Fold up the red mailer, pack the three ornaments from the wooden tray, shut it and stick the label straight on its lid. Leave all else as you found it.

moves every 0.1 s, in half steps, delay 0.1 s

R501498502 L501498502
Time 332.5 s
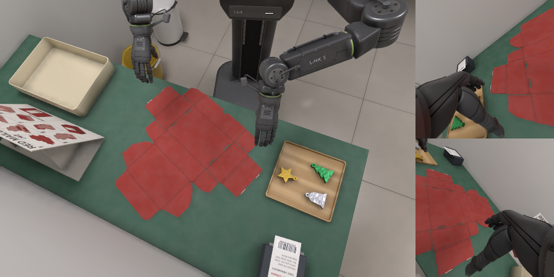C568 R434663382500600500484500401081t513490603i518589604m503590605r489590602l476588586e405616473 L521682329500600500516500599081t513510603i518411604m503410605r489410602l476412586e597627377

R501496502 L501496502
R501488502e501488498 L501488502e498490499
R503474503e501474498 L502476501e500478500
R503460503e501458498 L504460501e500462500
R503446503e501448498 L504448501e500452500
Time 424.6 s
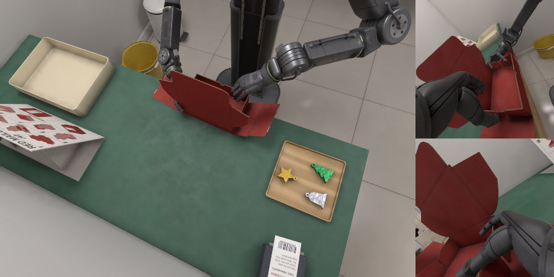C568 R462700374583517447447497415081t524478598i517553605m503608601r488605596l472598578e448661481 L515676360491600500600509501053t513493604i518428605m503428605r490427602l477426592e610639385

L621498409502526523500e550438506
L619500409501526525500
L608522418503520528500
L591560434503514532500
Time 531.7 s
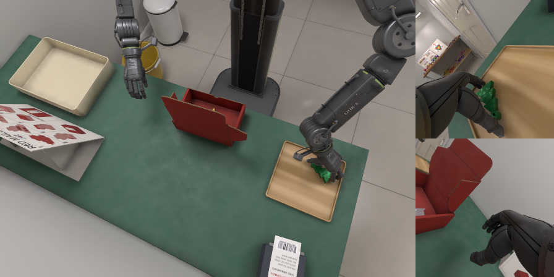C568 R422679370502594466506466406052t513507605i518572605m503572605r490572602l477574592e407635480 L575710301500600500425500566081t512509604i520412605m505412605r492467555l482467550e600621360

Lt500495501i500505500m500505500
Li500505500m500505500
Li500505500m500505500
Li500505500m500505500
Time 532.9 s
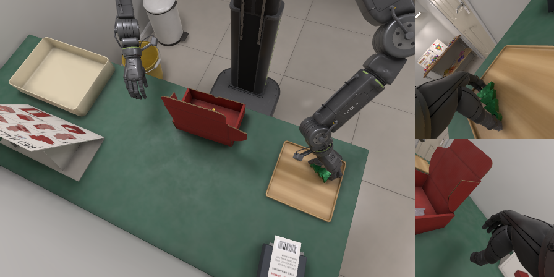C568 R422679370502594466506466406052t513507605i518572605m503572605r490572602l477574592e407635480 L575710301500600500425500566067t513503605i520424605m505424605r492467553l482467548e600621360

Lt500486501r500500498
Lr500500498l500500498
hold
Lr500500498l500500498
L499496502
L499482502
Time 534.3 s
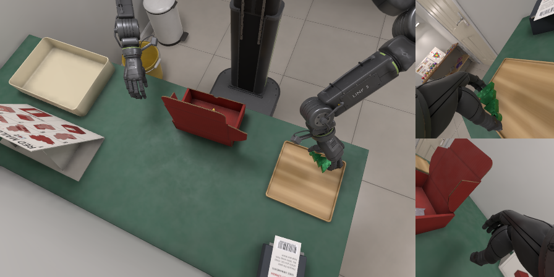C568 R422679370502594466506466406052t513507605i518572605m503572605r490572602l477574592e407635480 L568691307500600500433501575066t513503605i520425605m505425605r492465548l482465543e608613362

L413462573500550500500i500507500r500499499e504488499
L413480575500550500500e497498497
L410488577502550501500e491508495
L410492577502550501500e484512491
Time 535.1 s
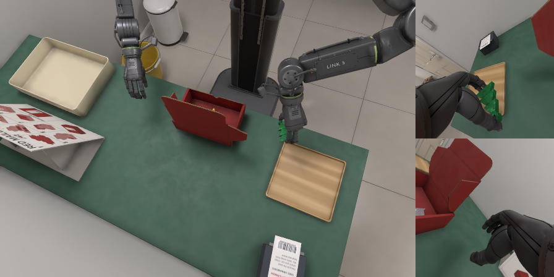C568 R422679370502594466506466406052t513507605i518572605m503572605r490572602l477574592e407635480 L541684330501600499481501598066t513503605i520425605m505425605r492464547l482465543e607612361

L411494575501550502500e456504471
L406498563502550501500e447510468
L399500549500550500500e436516468
L392504536500550500500t501486500i500508500m500506499
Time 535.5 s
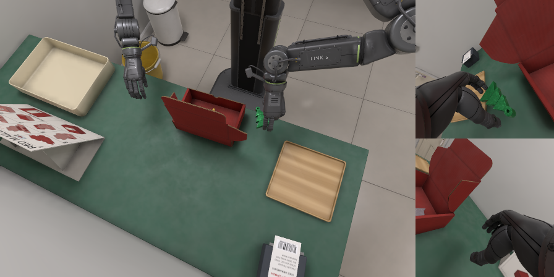C568 R422679370502594466506466406052t513507605i518572605m503572605r490572602l477574592e407635480 L526684341500600500509500600052t513494606i520429605m505430605r492464547l482465543e600613357

L389504527500550500500t500490499i500506500m500505500
L390504523502550501500t500509499i500502500m500501501r500502509l500502507
L419502517501536502500t499507499i500505500m500504501
Lt500501499i500505500m500504501
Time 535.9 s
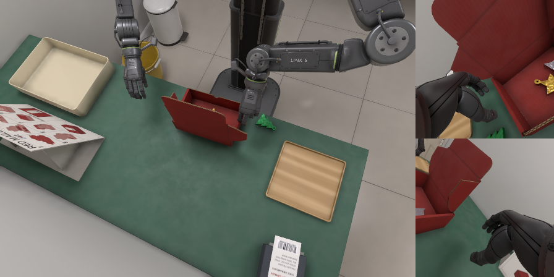C568 R422679370502594466506466406052t513507605i518572605m503572605r490572602l477574592e407635480 L509685345501600500535500594043t513490605i520435605m505434605r492466551l482467546e589616352

L484498506499508502500t500499499m500505500
L497498503t500496500i500505500m500505500
Lt500494500i500505500m500505500
Li500505500m500505500
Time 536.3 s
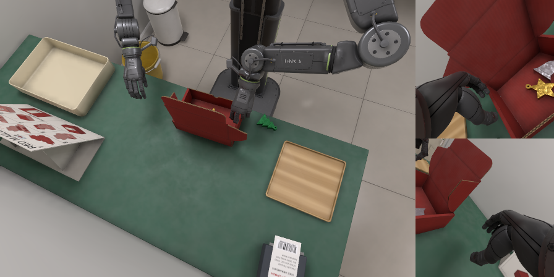C568 R422679371502594466506466406052t513507605i518572605m503572605r490572602l477574592e407635480 L505685346500600500540500591036t513489605i520441605m505440605r492466556l482467550e585617351

Lt500495500i500505500m500505500
Lt500495500i500505500m500505500
Lt500495500i500505500m500505500
Lt500494500i500505500m500505500
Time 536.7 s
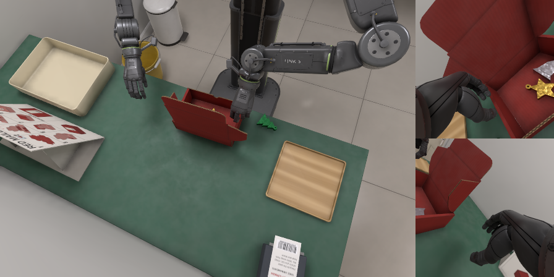C568 R422679370502594466506466406052t513507605i518572605m503572605r490572602l477574592e407635480 L505685346500600500540500591023t513482605i520448605m505446605r492466556l482467550e585617351

Lt500494500i500505500m500505500
Lt500494500i500506500m500505500
Lt500494500i500506500m500505500
Lt500494500i500506500m500505500
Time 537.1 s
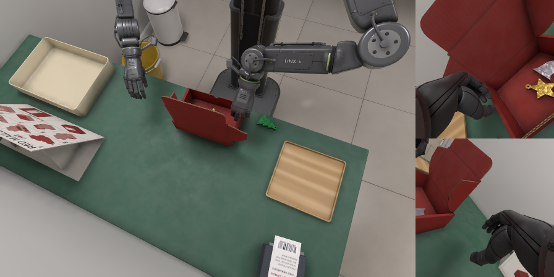C568 R422679370502594466506466406052t513507605i518572605m503572605r490572602l477574592e407635480 L505685346500600500540500591010t513476605i520454606m505452605r492466556l482467550e585617351

Lt500494500m500505500
L506500502t500498500i500497500m500496500
L541504501500504500500t500506500i500486501m500488500
L582508502500508500500t499512500i501481501m500483500
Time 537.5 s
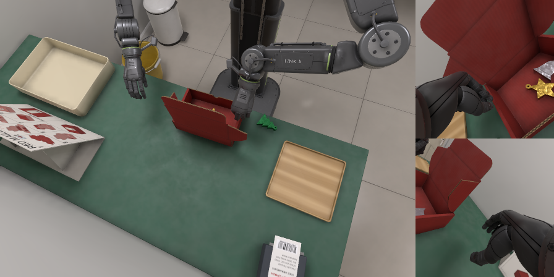C568 R422679370502594466506466406052t513507605i518572605m503572605r490572602l477574592e407635480 L505685346500600500540500591002t513470605i520458606m505454605r492466556l482467550e585617351

L615516503500512500500t500517500i500480500m500482500
L631524506500512500500t500516500i500482499m500484500
L624548508500510500500i500489499e598472552
L610572508
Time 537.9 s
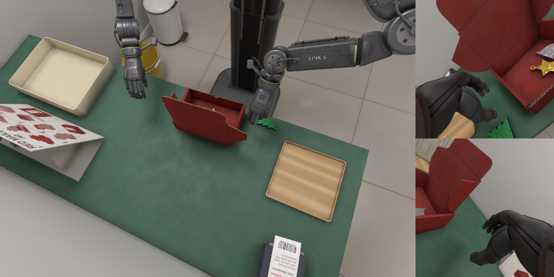C568 R422679371502594466506466406052t513507605i518572605m503572605r490572602l477574592e407635480 L522688346500600500546500589042t513488605i520434606m505433606r492466556l482467550e600614356

L581588508
L554590507
L530580504
L513568504
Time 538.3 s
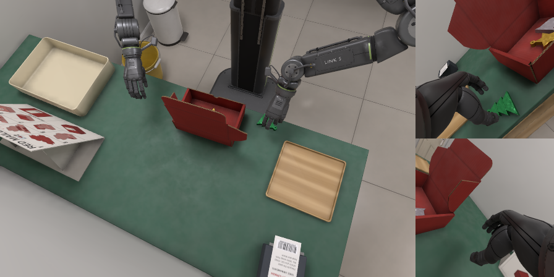C568 R422679370502594466506466406052t513507605i518572605m503572605r490572602l477574592e407635480 L534701347500600500547500588049t513492605i520431606m505430606r492466556l482467550e608614362

L505556504
L503544503
L501528502
hold
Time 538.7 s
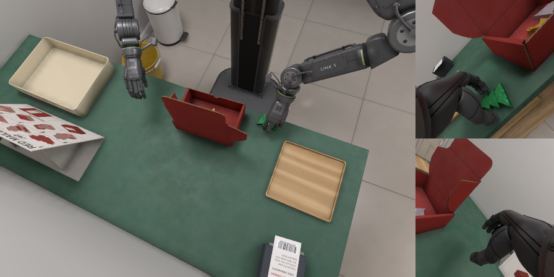C568 R422679370502594466506466406052t513507605i518572605m503572605r490572602l477574592e407635480 L535710347500600500547500588049t513492605i520431606m505430606r492466556l482467550e606619363

hold
L499502502
hold
hold
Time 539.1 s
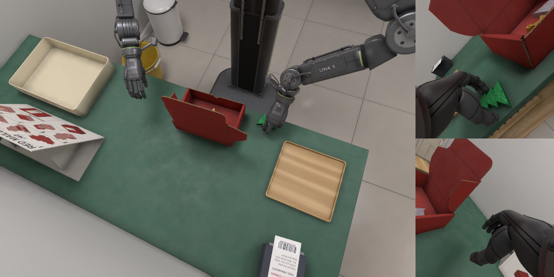C568 R422679370502594466506466406052t513507605i518572605m503572605r490572602l477574592e407635480 L535711347500600500547500588049t513492605i520431606m505430606r492466556l482467550e606620363

Lt500498500i500502500m500502500
Lt500496500i500505500m500505500
Lt500496500m500505500
Lt500496500i500505500m500505500
Lt500496500i500506500m500506500
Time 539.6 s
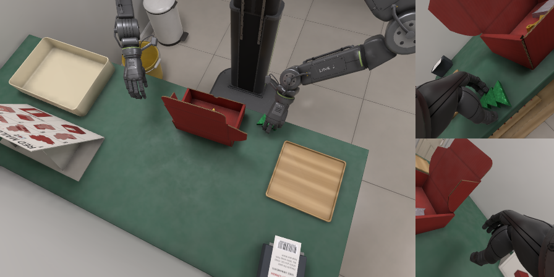C568 R422679370502594466506466406052t513507605i518572605m503572605r490572602l477574592e407635480 L535711347500600500547500588041t513488605i520435606m505434606r492466556l482467550e605620363

Lt500496500i500506500m500506500
Lt500496500i500506500m500506500
Lt500495500i500506500m500506500
Lt500495500i500506500m500506500
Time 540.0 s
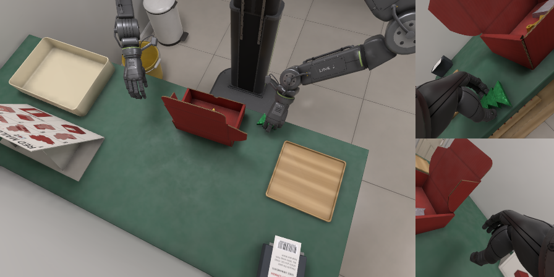C568 R422679370502594466506466406052t513507605i518572605m503572605r490572602l477574592e407635480 L535711347500600500547500588030t513484605i520442606m505442606r492466556l482467550e605620363

Lt500494500i500506500m500506500
Lt500499500i500506500m500501500
Lt500496499i499502499m500502499
Lt500491498i499503499m500504498r500500499
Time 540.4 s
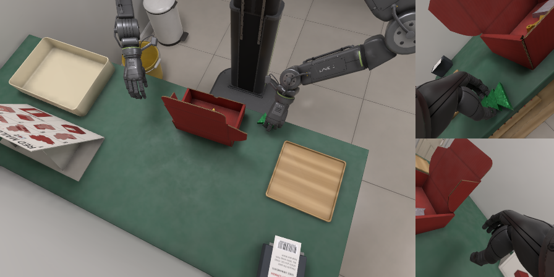C568 R422679370502594466506466406052t513507605i518572605m503572605r490572602l477574592e407635480 L535711347500600500547500588024t513482605i521447606m505445606r492466556l482467550e605620363

Lt501486497i499505498m500506498r500500497l501500498
Lt501485496i499506498m500506497
Li499507498m500507498
Li499507498m500508497r500500498l501500498
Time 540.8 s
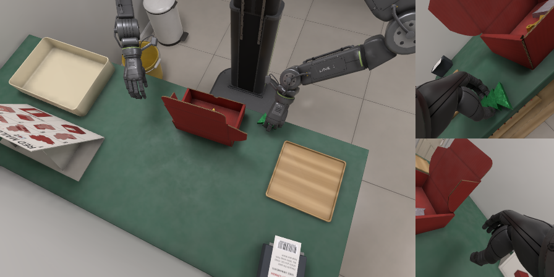C568 R422679370502594466506466406052t513507605i518572605m503572605r490572602l477574592e407635480 L535711347500600500547500588021t513480605i520447606m505446605r492466553l482467548e605620363

Lt501487497r500500498
Lr500500498l500500498
hold
Lr500500498l500500498
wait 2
L502498501t501486497r500499498l500499499
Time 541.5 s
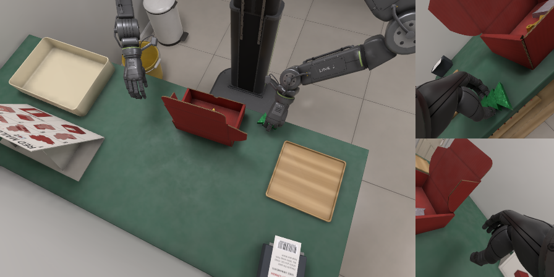C568 R422679370502594466506466406052t513507605i518572605m503572605r490572602l477574592e407635480 L535711347500600500547500588020t513480604i520448605m506446606r492467549l482467545e605620363

L502498499
hold
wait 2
L501484502r499499499l500499499
L499464502e510476494
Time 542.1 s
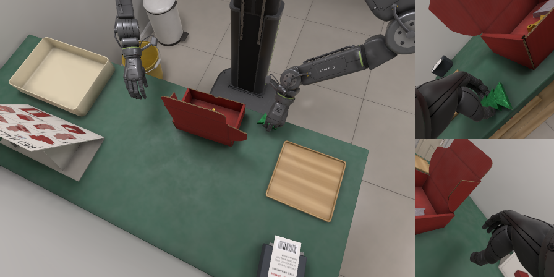C568 R422679370502594466506466406052t513507605i518572605m503572605r490572602l477574592e407635480 L536711347500600500547500588020t513480605i520448605m506446605r492466548l482466544e606620363

L496438501499504502500
L492418500500508500500
L481408501502512501500
L470408502500516500500
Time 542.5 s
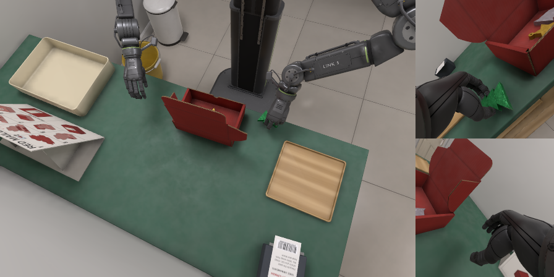C568 R422679370502594466506466406052t513507605i518572605m503572605r490572602l477574592e407635480 L535703346500600499549500587020t513480605i520448605m506446605r491465547l482465543e608615363

L451414503500520500500
L434424504500524500500e477474471
L416444504500528500500
L403464504500534500500
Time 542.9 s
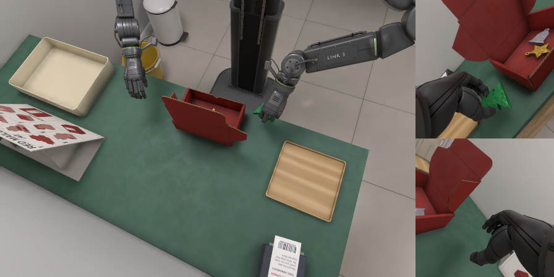C568 R422679371502594466506466406052t513507605i518572605m503572605r490572602l477574592e407635480 L529690347500600500557500582020t513480605i520448605m506446605r491465547l482465543e608610361

L397482504500536500500
L395490504500536500500
L395498506499536502500e412508457
L398508507499532502500e409508460
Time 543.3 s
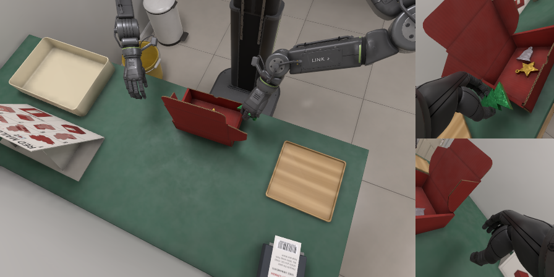C568 R422679370502594466506466406052t513507605i518572605m503572605r490572602l477574592e407635480 L513685347501600500571500570020t513480605i520448605m506446605r491465547l482465543e598610354

L411526506499528502500e417516471
L429546507500520500500
L455562506500512500500
L474574505
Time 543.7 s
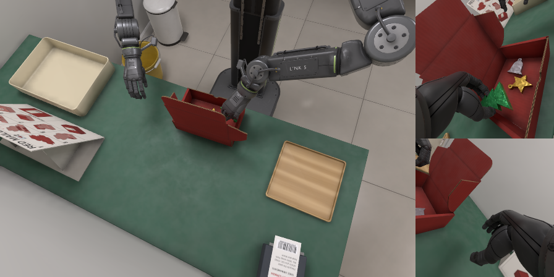C568 R422679370502594466506466406052t513507605i518572605m503572605r490572602l477574592e407635480 L498689348500600500581500558020t513480605i520448605m506446605r491465547l482465543e585612349

L489576501499504502500
L498574501t502486497m499507497r500499500
L501564502
L503552503
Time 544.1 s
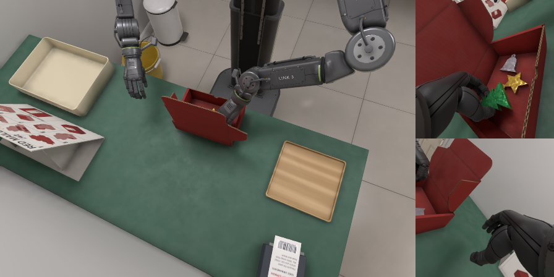C568 R422679371502594466506466406052t513507605i518572605m503572605r490572602l477574592e407635480 L494700348500600500583500555020t513480605i520448605m506446605r491465547l482465543e579620350

L503544503e487522509
L502538501
L502526501t501490498i499505499m500505499
hold
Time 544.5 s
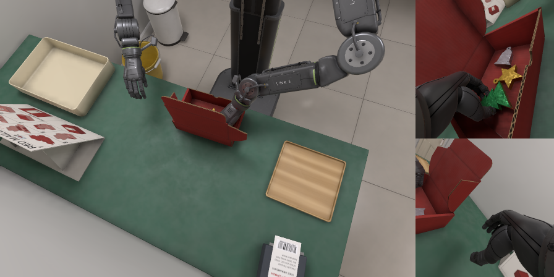C568 R422679370502594466506466406052t513507605i518572605m503572605r490572602l477574592e407635480 L495708348500600500583500555020t514480605i520448605m505446605r491464547l482465543e577624352

hold
hold
L501500502
hold
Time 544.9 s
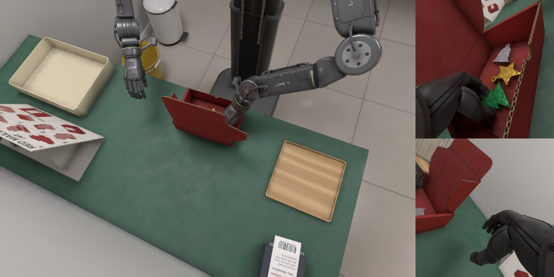C568 R422679370502594466506466406052t513507605i518572605m503572605r490572602l477574592e407635480 L495710348500600500583500555021t514480605i520447606m505446606r491464547l482465543e577625352

Lt500492498i500504498m500504498
Lt500497500i500501500m500501500
Lt500501500i500499500m500499500
Lt500501500i500498500m500498500
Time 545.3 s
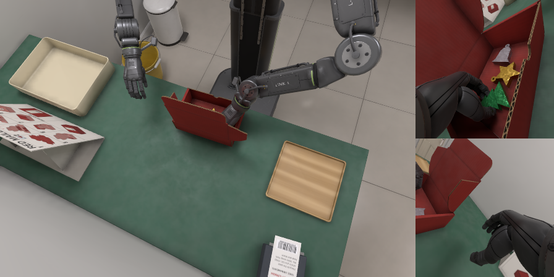C568 R422679370502594466506466406052t513507605i518572605m503572605r490572602l477574592e407635480 L495710348500600500583500555022t514481605i521447606m505446606r491464547l482465543e577625352

Lt500502500i500498500m500498500
Lt500502500i500497500m500497500
Lt500505500i499493500m500493500r500501501l500501501
Lt500507499i499489499m500491499r500501504l500500502
Lt499504499i500492499r500501503l500501503
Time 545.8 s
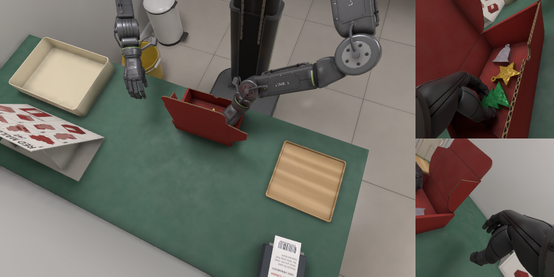C568 R422679370502594466506466406052t513507605i518572605m503572605r490572602l477574592e407635480 L495710348500600500583500555029t513484605i520443606m505442606r491464547l482465543e577625352

Lt499501500r500501505l501501505
Li500499500m500499500r500501504
Lt500499500r500501504
Lt500499500r500500502
